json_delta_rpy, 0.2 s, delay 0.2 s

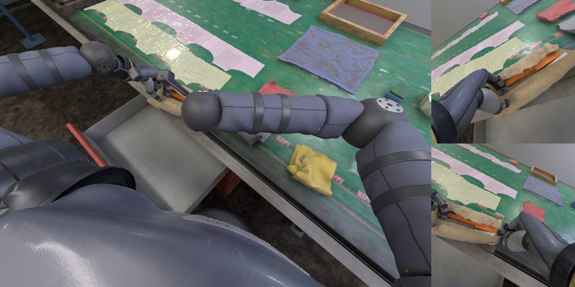R 403 172 921, 8 33 -94, 97 -25 0, 0, tips 15 46 123, 27 50 126, 3 43 124, -10 43 56, -22 42 51. L 448 366 877, -3 -15 -99, -98 21 0, 14, tips 15 -32 124, 24 -61 125, 6 -62 125, -10 -40 66, -22 -39 60. Base. Head 22 62. Camera 110 25 1347, 43 18 -88, 38 -93 0

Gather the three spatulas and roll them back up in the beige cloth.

{"left": {"position": {"x": 1.2, "y": 2.2, "z": -0.8}, "rotation": {"roll": 0.2, "pitch": -1.6, "yaw": -0.2}, "grip": 0.21}}
